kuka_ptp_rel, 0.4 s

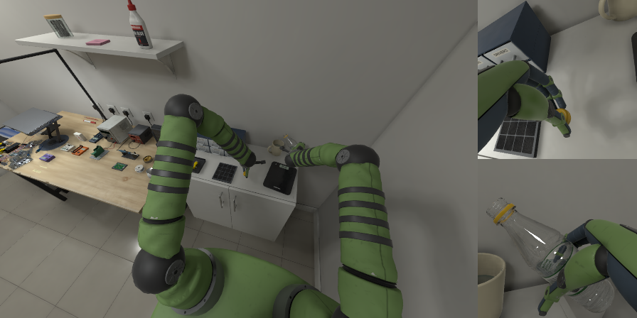R joints -8 68 0 82 41 -50 -17, 874 -116 87, 58 8 -81, 71 -54 45, 54, tips 15 -3 146, 22 65 143, 7 68 144. L joints -6 49 5 113 -106 40 126, 626 147 57, -7 -2 -100, -91 -40 7, 27, tips 15 -22 147, 24 -64 144, 6 -65 144. Torso joints 530. Camera 51 23 842, 64 19 -74, 28 -96 0

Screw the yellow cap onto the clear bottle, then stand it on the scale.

R: PTP_REL {A1 4.29, A2 -2.15, A3 5.33, A4 4.51, A5 -9.28, A6 -2.35, A7 16.44}
R: GRIP(39.7)
L: PTP_REL {A1 -4.44, A2 -6.89, A3 2.58, A4 -4.00, A5 22.82, A6 13.41, A7 -2.33}
L: GRIP(12.0)
